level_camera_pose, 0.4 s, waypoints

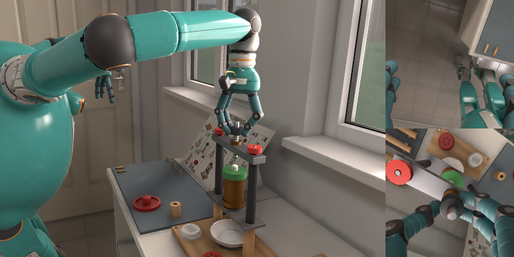R 109 199 722, -1 100 0, -83 -1 56, 20, tips 0 -18 145, 12 20 147, -12 18 146. L -374 234 1345, 0 100 0, 57 0 -82, 126, tips 0 75 145, 12 -74 147, -12 -74 147. Base. Camera 521, 0 27 96, 100 -1 0
R527550430499600500417499556020t500500500i500500500m500500500 L407559586500600500557500418126t500500500i500500500m500500500 B500500500

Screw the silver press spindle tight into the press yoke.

R527550429498600499492501600005t500520492i500484494m500486495 L407558586
